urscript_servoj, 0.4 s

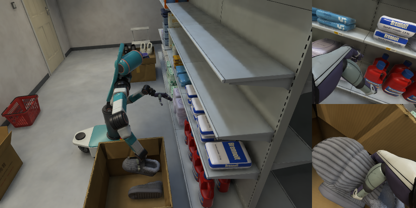R joints 27 94 -69 97 -41 34 51, 239 -481 292, -11 -17 -98, 0 99 -17, 89, tips 16 -10 122, 20 95 121, 4 92 123, -12 92 119, -28 103 97. L joints 13 5 -28 144 -15 -66 73, 516 9 539, 44 -66 -60, -86 -51 -6, 93, tips 15 10 122, 21 -103 119, 4 -105 123, -13 -106 119, -28 -102 98. Torso joints 12. Camera 383 -1525 1559, 2 83 -56, 100 -6 -6
servoj([0.4673, 1.6409, -1.2119, 1.6945, -0.7186, 0.5957, 0.8853]) # right
rq_move(13) # right
set_thumb([0.016, -0.010, 0.122]) # right
set_index([0.020, 0.095, 0.121]) # right
set_middle([0.004, 0.092, 0.123]) # right
set_ring([-0.012, 0.092, 0.119]) # right
set_little([-0.028, 0.103, 0.097]) # right
servoj([0.2317, 0.0809, -0.4897, 2.5053, -0.2638, -1.1497, 1.2693]) # left
rq_move(0) # left
set_thumb([0.015, 0.010, 0.122]) # left
set_index([0.021, -0.103, 0.119]) # left
set_middle([0.004, -0.105, 0.123]) # left
set_ring([-0.013, -0.106, 0.119]) # left
set_little([-0.028, -0.102, 0.098]) # left
set_torso([0.012])

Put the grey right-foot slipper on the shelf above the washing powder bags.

servoj([0.4683, 1.6411, -1.2078, 1.6977, -0.7278, 0.5965, 0.8936]) # right
rq_move(53) # right
set_thumb([0.015, 0.012, 0.125]) # right
set_index([0.020, 0.084, 0.123]) # right
set_middle([0.004, 0.086, 0.123]) # right
set_ring([-0.012, 0.088, 0.119]) # right
servoj([0.2319, 0.0818, -0.4859, 2.5056, -0.2623, -1.1499, 1.2701]) # left
